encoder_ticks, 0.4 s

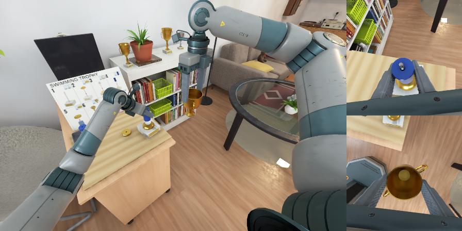R joints 108 50 -85 109 -73 103 -142, 543 -274 336, 0 0 -100, 41 -91 -1, 80. L joints 53 3 -41 86 -138 84 -3, 730 -112 132, 36 -50 -78, -81 -59 0, 39. Torso joints 652. Camera 135 -32 635, 70 -27 -66, -36 -93 0
3274,2615,1077,3290,1219,3219,429,80,2651,2078,1577,3025,483,3002,2018,39,652

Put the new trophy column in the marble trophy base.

3274,2615,1077,3289,1219,3219,429,70,2648,2078,1574,3021,481,2996,2016,62,652
